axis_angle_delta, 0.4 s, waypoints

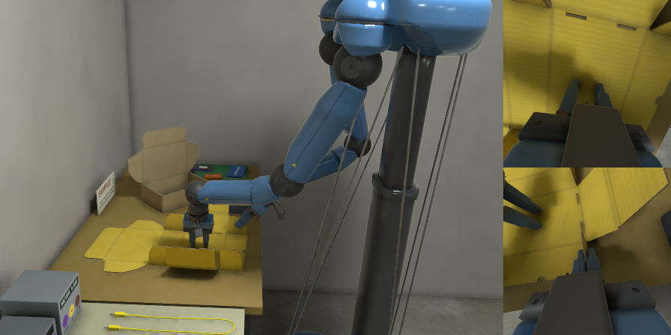R 367 -143 47, 64 0 -77, 0 -100 0, 7. L 492 -25 18, 0 -24 -97, -100 0 0, 33. Base. Camera 264 1312 798, 4 -94 -34, -100 -6 4

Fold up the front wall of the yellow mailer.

right position: 0.5 0.1 0.2; rotation: -0.06 1.00 -0.02 3.6; gripper: 0.0
left position: -0.1 0.1 -1.2; rotation: 0.18 0.82 -0.55 0.2
base: 0.0 0.0 0.0
